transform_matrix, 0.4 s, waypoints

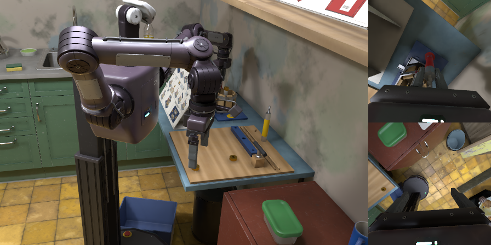R 406 -311 344, 0 0 -100, 0 -100 0, 110. L 242 814 153, 0 0 -100, 50 87 0, 25. Base. Camera 586 -1090 842, -25 85 -46, 95 30 5
right matrix: 1.000 0.000 -0.002 0.406 0.000 -1.000 0.000 -0.311 -0.002 0.000 -1.000 0.344; gripper: 0.110
left matrix: -0.867 0.499 0.000 0.242 0.499 0.867 -0.002 0.814 -0.001 -0.001 -1.000 0.153; gripper: 0.025
base: 0.000 0.000 0.000

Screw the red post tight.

right matrix: 1.000 0.000 -0.001 0.406 0.000 -1.000 0.001 -0.312 -0.001 -0.001 -1.000 0.344
left matrix: -0.580 0.814 -0.001 0.241 0.814 0.580 -0.003 0.814 -0.001 -0.003 -1.000 0.153; gripper: 0.014
